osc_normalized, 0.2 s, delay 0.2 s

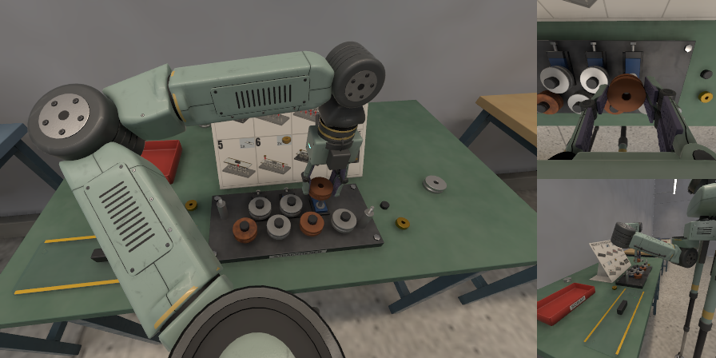R 535 -164 113, 0 0 -100, -1 -100 0, 53. Base. Head -7 49. Camera 234 -10 496, 66 -8 -75, -12 -99 0

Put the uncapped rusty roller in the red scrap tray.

[0.028, 0.295, 0.010, 0.000, 0.000, 0.000, 0.30, 0.000, 0.000, 0.000, 0.000, 0.000]
